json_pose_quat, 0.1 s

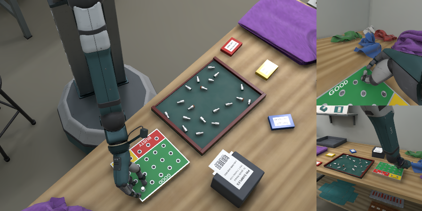R 773 -60 37, 41 41 -81, 71 -71 1, 14, tips 16 26 124, 16 67 125, 6 44 71. Camera 1164 -145 1133, -50 19 -84, 38 93 -1
{"arm": {"position": [0.773, -0.060, 0.037], "rotation": [0.113, -0.880, -0.365, -0.283], "gripper": 0.014, "thumb": [0.016, 0.026, 0.124], "index": [0.016, 0.067, 0.125], "middle": [0.006, 0.044, 0.071]}}

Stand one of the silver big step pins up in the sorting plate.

{"arm": {"position": [0.773, -0.060, 0.039], "gripper": 0.012, "thumb": [0.015, 0.030, 0.124], "index": [0.015, 0.064, 0.124], "middle": [0.006, 0.044, 0.074]}}
